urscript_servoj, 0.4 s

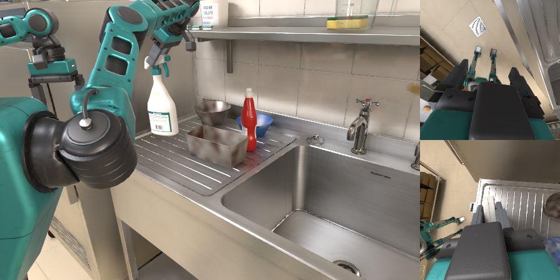R joints 119 -4 120 38 92 95 96, 649 -226 613, 31 56 -77, 87 -48 0, 28. L joints 110 11 -84 87 109 -101 79, 410 -14 537, 0 0 -100, 0 -100 0, 94. Torso joints 230. Camera -338 -377 755, 92 -1 -40, -3 -100 -4
servoj([2.0803, -0.0756, 2.0935, 0.6573, 1.6001, 1.6662, 1.6688]) # right
rq_move(179) # right
servoj([1.9128, 0.1902, -1.4581, 1.5105, 1.9020, -1.7604, 1.3723]) # left
rq_move(0) # left
set_torso([0.230])

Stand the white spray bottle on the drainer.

servoj([1.9940, -0.1073, 2.1222, 0.7356, 1.6205, 1.6410, 1.4935]) # right
rq_move(255) # right
servoj([1.9130, 0.1916, -1.4576, 1.5142, 1.9023, -1.7598, 1.3748]) # left
